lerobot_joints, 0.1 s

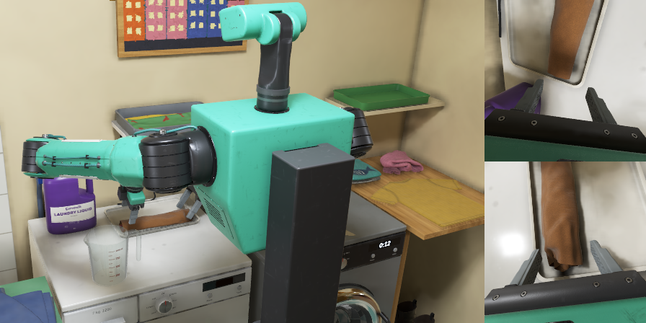R joints 53 21 -66 57 90 -62 -69, 700 -79 36, 0 58 -81, 100 -1 0, 80. L joints 77 31 -105 92 53 -63 -16, 659 144 94, 38 3 -92, -92 2 -38, 70. Torso joints 801. Base. Camera -1005 691 991, 80 -47 -38, -49 -87 5
{"right_j1.pos": 53.2, "right_j2.pos": 21.1, "right_j3.pos": -65.7, "right_j4.pos": 57.1, "right_j5.pos": 90.0, "right_j6.pos": -62.3, "right_j7.pos": -69.1, "right_grip.pos": 72, "left_j1.pos": 76.6, "left_j2.pos": 31.4, "left_j3.pos": -104.6, "left_j4.pos": 92.4, "left_j5.pos": 52.9, "left_j6.pos": -63.0, "left_j7.pos": -16.0, "left_grip.pos": 63, "t1.pos": 800.9, "forward.pos": 0.0, "left.pos": 0.0, "turn_left.pos": 0.0}

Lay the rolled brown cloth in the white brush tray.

{"right_j1.pos": 53.3, "right_j2.pos": 20.2, "right_j3.pos": -65.9, "right_j4.pos": 57.1, "right_j5.pos": 89.5, "right_j6.pos": -62.0, "right_j7.pos": -68.1, "right_grip.pos": 72, "left_j1.pos": 76.6, "left_j2.pos": 31.4, "left_j3.pos": -104.6, "left_j4.pos": 92.4, "left_j5.pos": 52.9, "left_j6.pos": -63.0, "left_j7.pos": -16.0, "left_grip.pos": 63, "t1.pos": 800.9, "forward.pos": 0.0, "left.pos": 0.0, "turn_left.pos": 0.0}
